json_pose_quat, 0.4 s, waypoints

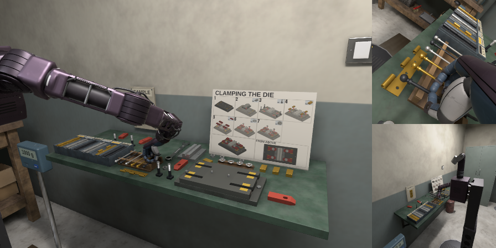R 411 -314 29, -19 1 -98, 9 100 -1, 0, tips 14 31 90, 16 44 92, 5 36 58, -8 34 51, -18 33 47. Base. Camera -344 -832 469, 87 40 -29, 40 -92 -5
{"arm": {"position": [0.411, -0.314, 0.029], "rotation": [0.095, -0.043, -0.995, -0.001], "gripper": 0.000, "thumb": [0.014, 0.031, 0.090], "index": [0.016, 0.044, 0.092], "middle": [0.005, 0.036, 0.058], "ring": [-0.008, 0.034, 0.051], "little": [-0.018, 0.033, 0.047]}, "base": [0.000, 0.000, 0.000]}

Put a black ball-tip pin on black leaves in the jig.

{"arm": {"position": [0.402, -0.298, 0.057], "rotation": [0.095, -0.042, -0.995, -0.003], "thumb": [0.014, 0.033, 0.090], "index": [0.017, 0.042, 0.090], "ring": [-0.008, 0.034, 0.052]}}
